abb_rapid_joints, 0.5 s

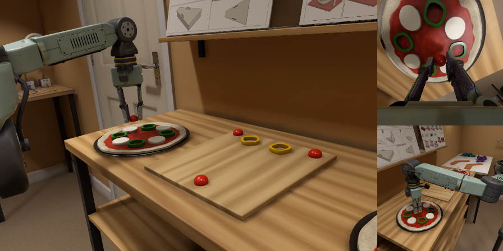R joints -100 101 84 77 80 99 131, 516 514 75, 0 -1 -100, -94 34 0, 27. Torso joints 618. Base. Camera 344 -388 300, 35 89 -29, 92 -38 -8
MoveAbsJ [-100.0,101.3,83.7,76.9,79.7,98.7,131.3], vmax, fine, tool0;
g_MoveTo 27.0;
Set_torso [618.5];
Set_base [0.0,0.0,0.0];

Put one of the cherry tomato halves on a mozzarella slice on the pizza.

MoveAbsJ [-97.6,98.8,86.6,67.8,83.1,96.4,138.1], vmax, fine, tool0;
g_MoveTo 25.1;
